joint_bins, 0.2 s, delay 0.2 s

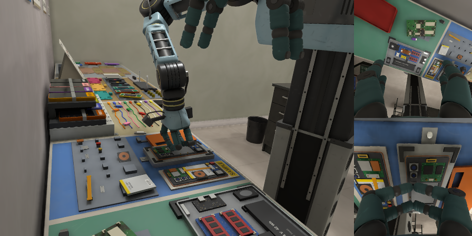R joints 45 72 -96 124 -122 62 -12, 243 -255 32, -16 5 -99, -32 -95 0, 0, tips 19 -8 109, 19 8 109, -19 6 108, -19 -6 108. L joints 89 19 -76 93 -90 104 -16, 448 22 350, 0 0 -100, 0 -100 0, 112, tips 19 66 131, 19 -66 131, -19 -66 131, -19 66 131. Torso joints 809. Base. Camera 726 201 356, -68 -66 -32, -71 70 7

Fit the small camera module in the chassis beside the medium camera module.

129 128 127 128 128 128 128 0 128 128 128 128 128 128 128 128 128 128 128 128 128 128 128 128 128 128 128 255 128 128 128 128 128 128 128 128 128 128 128 128 128 128 128 128
